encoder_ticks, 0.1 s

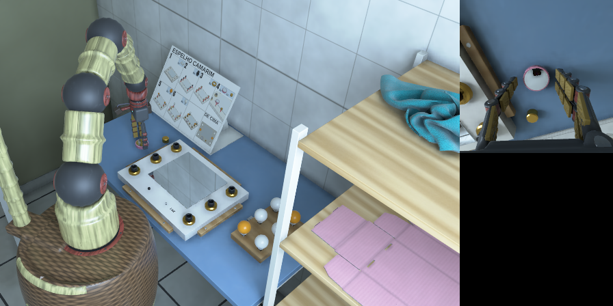R joints -19 38 30 78 0 34 60, 629 211 33, 0 0 -100, 66 76 0, 75. Torso joints 296. Base. Camera -645 -665 1307, 70 27 -66, 40 -92 5
1828,2475,2391,2932,2048,2436,2734,75,296,0,0,2048

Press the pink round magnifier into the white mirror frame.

1829,2483,2395,2930,2048,2425,2733,75,296,0,0,2048
